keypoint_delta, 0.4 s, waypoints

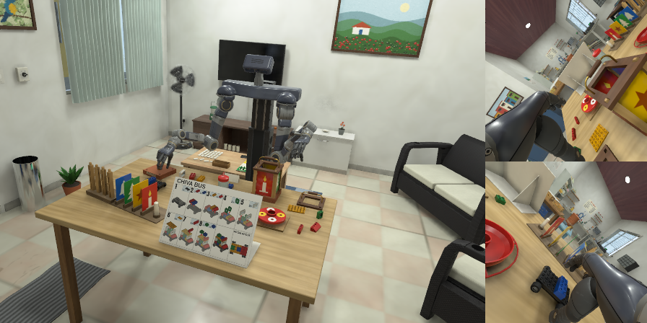R -425 794 1842, -23 93 -28, -25 -34 -91, 86, tips 15 -3 124, 23 98 125, 6 97 125, -10 40 66, -21 39 59. L 359 660 1774, -3 87 -49, 57 41 71, 96, tips 15 12 123, 21 -106 124, 4 -106 125, -13 -107 122, -28 -104 102. Base. Camera 906, 2 37 93, 100 -6 0

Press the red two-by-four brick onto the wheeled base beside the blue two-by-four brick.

R610499577511496522536524519t500500500i500500500m500500500r500500500l500500499 L500500500
